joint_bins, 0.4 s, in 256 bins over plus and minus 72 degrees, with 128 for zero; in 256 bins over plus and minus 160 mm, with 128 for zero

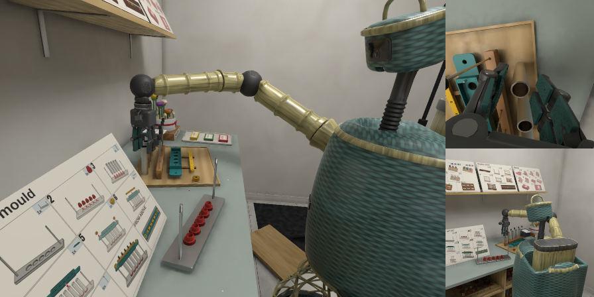R joints 116 20 71 79 116 85 -42, 838 0 129, 0 1 -100, 100 10 0, 46. Torso joints 407. Base. Camera 282 745 474, 28 -89 -35, -94 -33 8

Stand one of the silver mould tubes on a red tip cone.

127 128 127 129 127 126 128 104 128 128 128 128
